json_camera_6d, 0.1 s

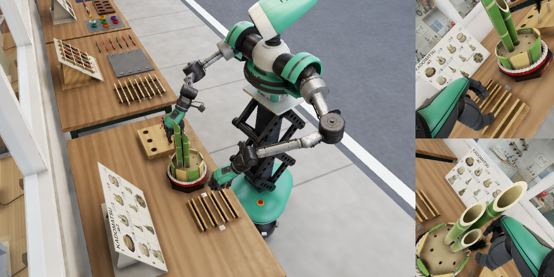R -145 -3 1505, 1 74 68, -72 47 -51, 26, tips 14 18 124, 15 75 125, 6 43 73, -10 39 64, -21 39 58. L 57 207 1426, -1 74 67, 100 -4 6, 37, tips 15 -21 124, 24 -73 125, 7 -72 125, -10 -40 66, -21 -39 60. Base. Camera 1241, 0 -74 -67
{"right": {"position": [-0.145, -0.003, 1.505], "rotation": [0.693, 0.485, -0.534, -0.721, 0.471, -0.508], "gripper": 0.026, "thumb": [0.014, 0.018, 0.124], "index": [0.015, 0.075, 0.125], "middle": [0.006, 0.043, 0.073], "ring": [-0.010, 0.039, 0.064], "little": [-0.021, 0.039, 0.058]}, "left": {"position": [0.057, 0.207, 1.426], "rotation": [-0.074, -0.669, 0.739, 0.997, -0.040, 0.063], "gripper": 0.037, "thumb": [0.015, -0.021, 0.124], "index": [0.024, -0.073, 0.125], "middle": [0.007, -0.072, 0.125], "ring": [-0.010, -0.040, 0.066], "little": [-0.021, -0.039, 0.060]}, "base": [0.000, 0.000, 0.000]}

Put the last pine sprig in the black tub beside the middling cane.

{"right": {"position": [-0.145, -0.003, 1.505], "rotation": [0.693, 0.485, -0.534, -0.721, 0.471, -0.508], "gripper": 0.026, "thumb": [0.014, 0.018, 0.124], "index": [0.015, 0.075, 0.125], "middle": [0.006, 0.043, 0.073], "ring": [-0.010, 0.039, 0.065], "little": [-0.021, 0.039, 0.059]}, "left": {"position": [0.057, 0.207, 1.426], "rotation": [-0.074, -0.669, 0.740, 0.997, -0.040, 0.063], "gripper": 0.051, "thumb": [0.015, -0.002, 0.125], "index": [0.019, -0.094, 0.126], "middle": [0.005, -0.050, 0.103], "ring": [-0.010, -0.040, 0.066], "little": [-0.021, -0.039, 0.060]}, "base": [0.000, 0.000, 0.000]}
